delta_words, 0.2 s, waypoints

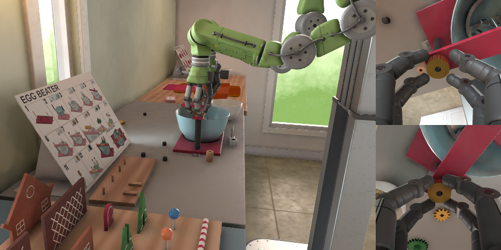R 91 291 1349, 0 100 0, -90 0 -43, 9, tips 19 -13 146, 18 13 147, -18 15 147, -18 -13 146. L 45 289 1084, 0 100 0, 53 0 85, 25, tips 20 21 147, 18 -20 147, -18 -20 146, -18 20 147. Base. Camera 1269, 1 31 95, 100 -3 0

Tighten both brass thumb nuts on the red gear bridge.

R left 4 up 17 away 8 tipaway 0 open 17t500490500i500512499m500509499r500489500 L left 2 up 16 near 8 ccw 4 open 2t499501500i500499500m500496500r500501500 B500500500
